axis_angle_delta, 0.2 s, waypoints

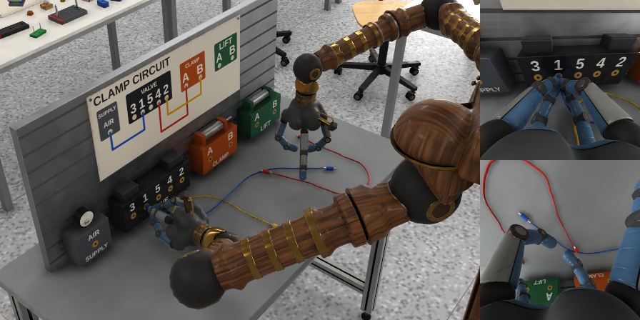R 625 -195 109, -1 0 -100, 82 58 0, 24, tips 0 -22 163, 146 0 157, 1 22 162, -145 0 159. L 808 242 67, 98 -9 -17, 6 -71 70, 0, tips 0 6 178, 10 -3 182, -2 -13 180, -14 3 181. Base. Camera -217 1160 1286, 50 -62 -61, -78 -63 0

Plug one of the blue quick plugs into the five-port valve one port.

right position: -0.3 -1.1 -0.3; rotation: 0.00 0.01 1.00 9.0; gripper: 2.4; thumb: 0.0 0.0 0.0; index: 0.0 0.0 0.0; middle: 0.0 0.0 0.0; ring: -0.2 0.0 -0.1
left position: -0.1 0.0 -0.1; rotation: -0.52 0.79 -0.33 0.1; thumb: 0.0 -0.4 -0.2; index: -1.4 0.3 -0.8; middle: 0.2 0.9 -0.5; ring: 1.3 -0.3 -0.7
base: 0.0 0.0 0.0
